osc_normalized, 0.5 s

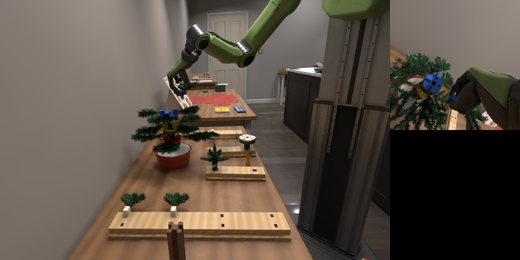R 421 -466 1035, -29 -12 -95, 50 -86 -4, 9, tips 15 34 124, 24 58 126, 6 58 125, -10 43 56. Base. Camera 957 239 1170, -61 -72 -32, -75 66 -5

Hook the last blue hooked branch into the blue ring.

[0.009, 0.002, 0.003, 0.002, -0.001, 0.008, 1.00, 0.000, 0.000, 0.000, 0.000, 0.000, 0.000, 0.000, 0.000, 0.000, 0.000, 0.000, 0.000, 0.000, 0.000, -0.138]
